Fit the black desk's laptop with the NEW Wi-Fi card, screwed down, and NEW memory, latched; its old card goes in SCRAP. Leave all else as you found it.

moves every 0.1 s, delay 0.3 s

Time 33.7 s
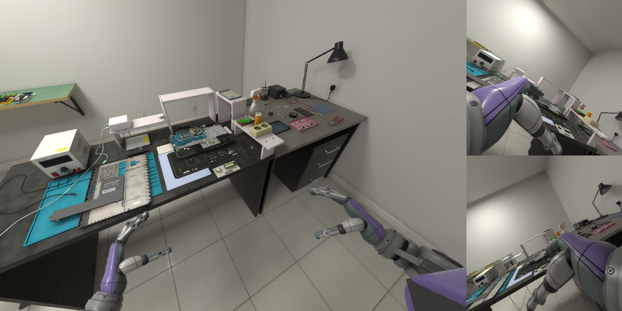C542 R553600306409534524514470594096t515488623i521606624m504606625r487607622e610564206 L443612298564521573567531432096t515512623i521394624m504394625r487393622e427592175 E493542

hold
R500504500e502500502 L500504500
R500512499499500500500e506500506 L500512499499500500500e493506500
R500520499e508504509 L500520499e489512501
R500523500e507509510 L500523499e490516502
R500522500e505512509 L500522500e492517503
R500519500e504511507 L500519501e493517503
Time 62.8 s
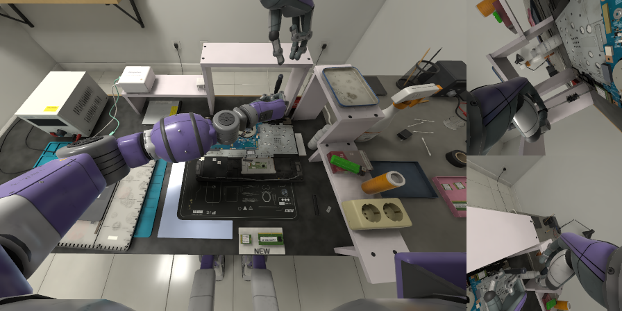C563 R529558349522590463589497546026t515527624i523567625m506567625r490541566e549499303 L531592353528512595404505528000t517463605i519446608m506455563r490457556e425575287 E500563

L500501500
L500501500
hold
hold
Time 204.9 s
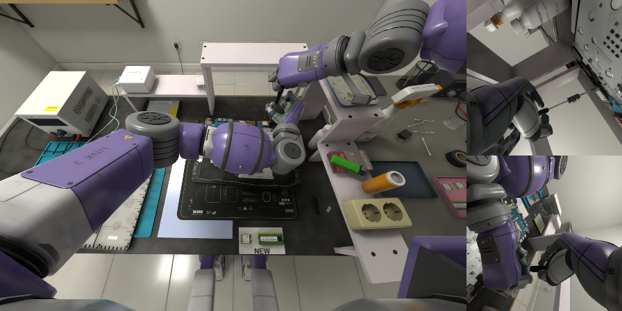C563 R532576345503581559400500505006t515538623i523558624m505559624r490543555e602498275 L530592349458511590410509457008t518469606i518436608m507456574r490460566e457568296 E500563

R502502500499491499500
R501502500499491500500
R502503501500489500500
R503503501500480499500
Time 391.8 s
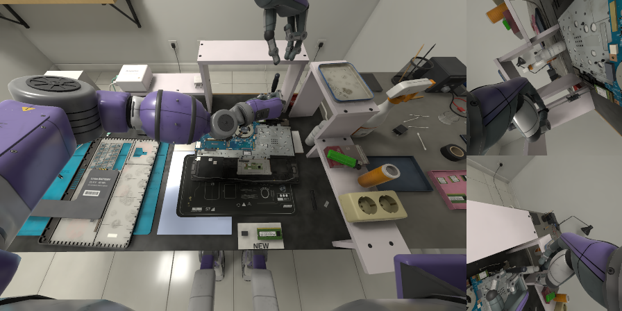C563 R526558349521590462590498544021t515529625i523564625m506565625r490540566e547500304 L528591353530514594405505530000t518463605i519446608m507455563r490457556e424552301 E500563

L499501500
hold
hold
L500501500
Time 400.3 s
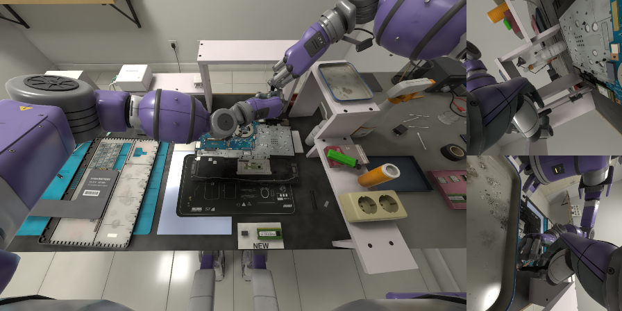C563 R527576351460582540432502426005t515539623i524557624m506561625r490543556e596529289 L528590353530514594405505530010t517471606i518437608m507455569r490458561e424552301 E500563

R496504497500527501500e504479494 Lm500500501
R497504498500523501500e499481499
R498504498500522501500e495484503
R498504498499523500500
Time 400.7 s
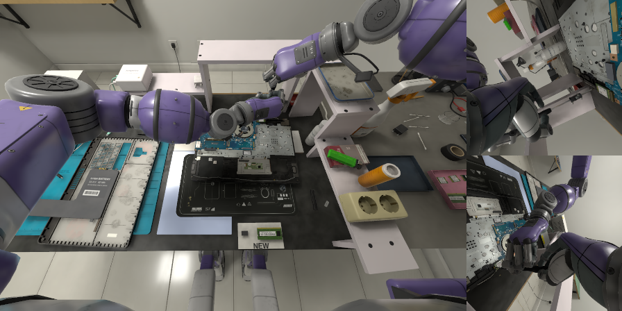C563 R527576350490581557402502480005t515538623i524557624m506561625r490543556e605522278 L528591353530514594405505530008t517470606i518436608m507456573r490460566e424552301 E500563

R497504499499526500500i499494498m500488494
R497504501500529500500
R497504502501533500500
R496504503501540500500
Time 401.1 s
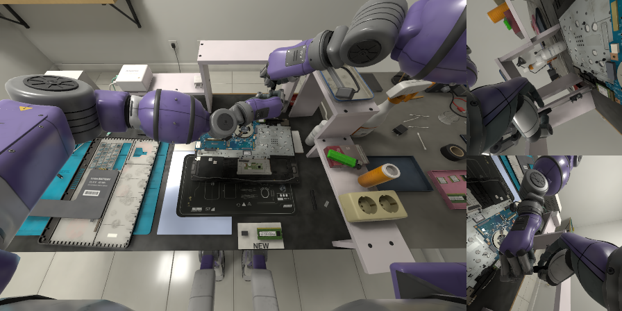C563 R526576350509581557401501514005t515538623i524557624m506561625r490543556e604516279 L528590353530514594405505529008t517470606i518436608m507456574r490460566e424552301 E500563

R495503503501545501500e462505535
R495503504501548501500e450502538
R497503505501548500500e445504535
R497503504500548500500e444508530
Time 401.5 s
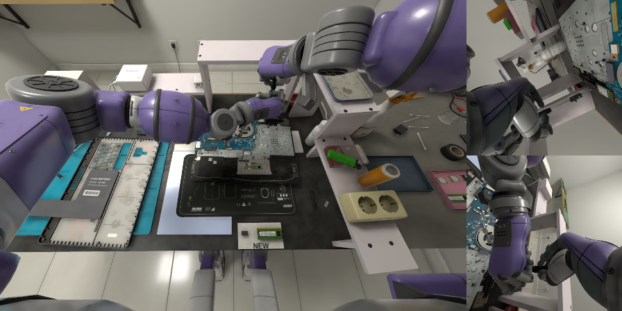C563 R526576350535581547419501559005t515538623i524556624m506560625r490543556e598521287 L528590353530514594405505529008t517470606i518436608m507456574r490460566e424552301 E500563

R498503504500549500500e446507524
R499503504500548499500e446496518
R500503505500547499500e444483513
R501503505500547500500e446480508
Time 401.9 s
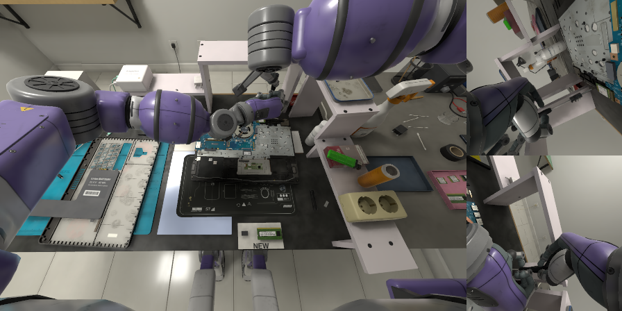C563 R525576351556582514477499597005t515538623i524556624m506560625r490543556e576522301 L528591353530514594405505529008t517470606i518436608m507456574r490460566e424552301 E500563

R502503505501548500500e447485504
R503502505501547500500e453501502
R504502504501545500500e458513501
R504503502500536500500e463511499
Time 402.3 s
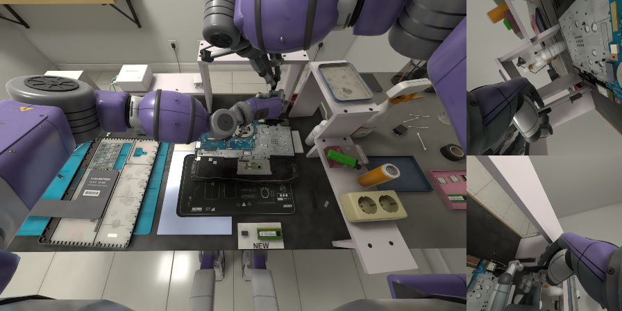C563 R525576351554582478538499592005t515538623i524556624m506560625r490543556e553517307 L528591353530514594405505529008t517470606i518436608m507456574r490460566e424552301 E500563

R502502501500525500500e470507497
R500502501501513500500
hold
hold
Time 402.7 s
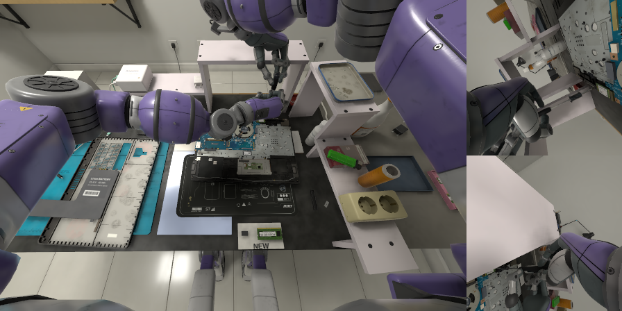C563 R525576352529582450587499549005t515538623i524556624m506560625r490543556e535519307 L528590353530514594405505529008t517470606i518436608m507456574r490460566e424552301 E500563

hold
hold
Lt500496500i500504500
R501502499 Lt500495500i500505500
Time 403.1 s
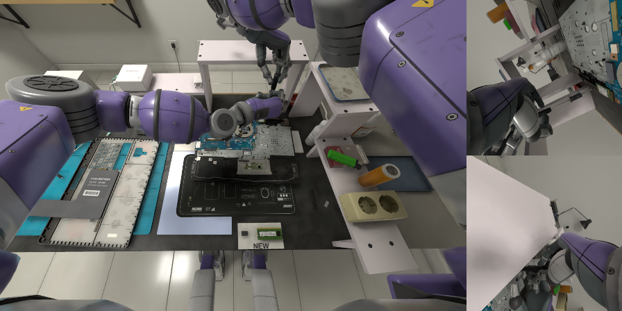C563 R525576352520582447594499533005t515538623i524556624m506560625r490543556e531520307 L528590353530514594405505530008t517470606i518436608m507456574r490460566e424552301 E500563

hold
Li501505500
L500501500t500499500i501505500
L500502500t500499500i501505500
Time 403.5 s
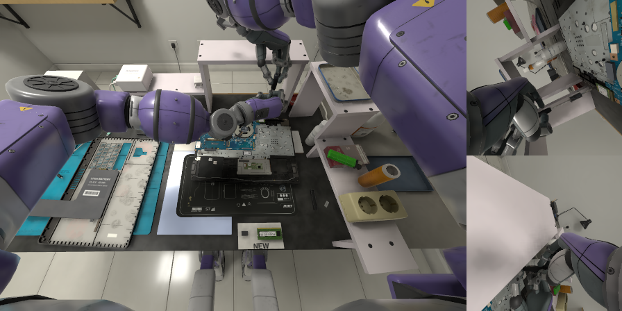C563 R525576352520582447594498534005t515538623i524556624m506560625r490543556e531520307 L528590353530514594405505530004t517467606i518439608m507456574r490460566e424552301 E500563

Lt500498500i499500500
Rt503518493i498495499m499487494 L500501501t501498498i501504498
Lm500500499r500500499
Lt501497498i501505498m500500498r500500498
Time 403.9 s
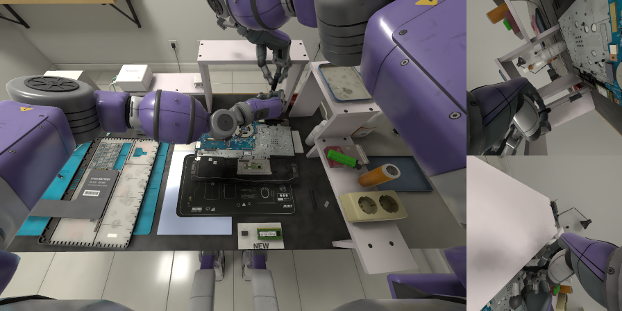C563 R525576352520582447594498534005t515538623i524556624m506560625r490543556e531519307 L528591352530514594405505530000t517465607i519444608m507456574r490460566e424552301 E500563

Li500505498
Rt503514495i499496498m500490495 Lt500495498i500506498m500500498r500500498
R501501500t501505499i500499500m500497499 L499501501t501494497i501506497
Rt500499500i500501500m500501500 L499502501i501507497m500500498
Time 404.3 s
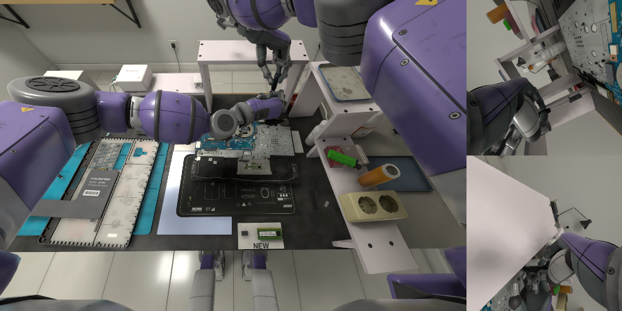C563 R525576352520582447594498534005t515538623i523557625m506560625r490543556e531519307 L528591352530514594405505530000t517465606i519445608m507456573r490460565e424553301 E500563

R500500499t500499500i500502500 Lt501493497i501507496r500500499
R500500499500498500500t500499500i500503500m500502500 Lt502492496i502508495
R500499499500489500500t500499500m500502500
R500499499499478500500t500497500i500504501m500503500 Lt502491496i502509495r500499499
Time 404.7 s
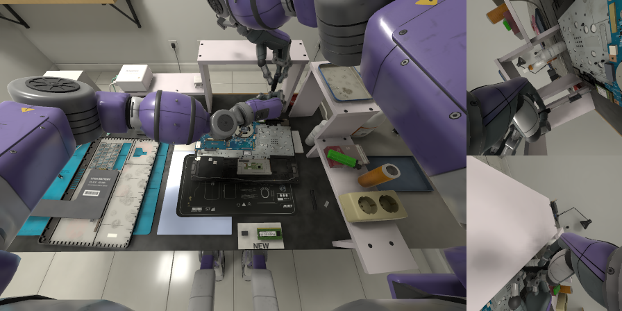C563 R525576352520582447594499534008t515536624i523557625m506561625r490543556e531519307 L528591352530514594405505530000t517465606i519445608m507456571r490460563e424553300 E500563

R498499498499466500500t500497499i500503500m500502500 Li501510494m500500499
R497499497500457500500m500500499 Lt501491495i501511493
R497499495500451500500m500499500 Lt502490495i502512493
R498500494499450499500t500501500
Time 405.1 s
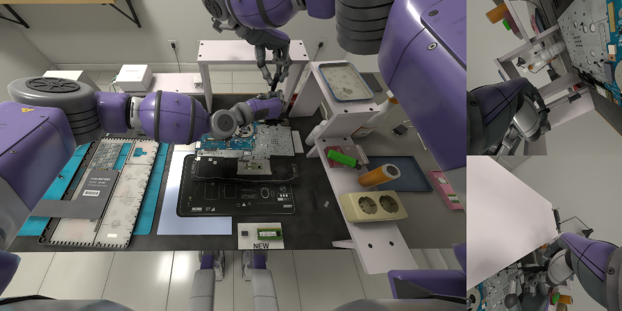C563 R526576352529582451587499550014t515534624i523560625m506564625r490543556e536515307 L528591353530514594405505529000t517463606i520445608m507456570r490459562e424553300 E500563

R499501494499449499500e547487491 Lt501488494i500513492m500500499r500500499
R500501494499449500500e554490487
R501501494499449500500e555490482 L501501500t502487493i501513491
R502501494499450500500t500499500i500501500r500498504e561501478 Li502514490
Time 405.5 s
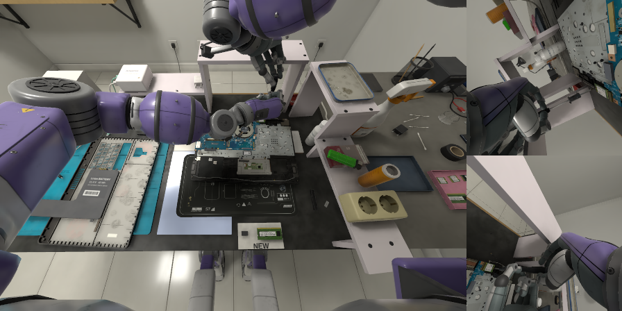C563 R525575351555581481534498594017t515531623i523562625m506564625r490543556e551503305 L528591353530514594405505529000t517463606i520445608m507456569r490459562e424553300 E500563

R503501494498450500500e565511473 Lt503486492r500500499
R505502496498449500500m500501500e567518466 Lt503485491i503515489m500500499
R506502497499450500500t500498501i500501501r500499504e558522464 Lm500500498r500500498
R506502498499452500500r500499505e541508467 Lt503484491i504516489m500500497r500499498
